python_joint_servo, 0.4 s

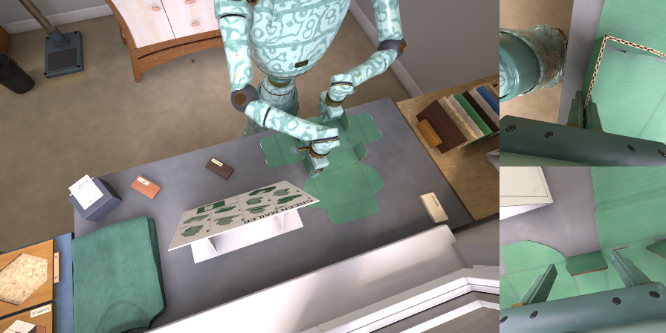R joints 52 14 -57 71 81 -112 -4, 511 -110 54, 0 0 -100, -100 10 0, 90. L joints 43 21 -74 106 82 -118 19, 334 54 38, 0 0 -100, 100 -9 0, 3. Torso joints 391. Base. Camera 739 -452 872, -34 14 -93, 36 93 0
right.servo_j([0.904, 0.243, -0.991, 1.237, 1.414, -1.958, -0.075])
right.gripper.move(0.090)
left.servo_j([0.747, 0.370, -1.297, 1.849, 1.431, -2.054, 0.340])
left.gripper.move(0.003)
torso.move(0.391)
base.move(0.000, 0.000, 0.000)

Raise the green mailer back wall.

right.servo_j([0.896, 0.236, -0.994, 1.218, 1.388, -1.927, -0.096])
left.servo_j([0.745, 0.373, -1.291, 1.848, 1.425, -2.044, 0.335])
left.gripper.move(0.000)
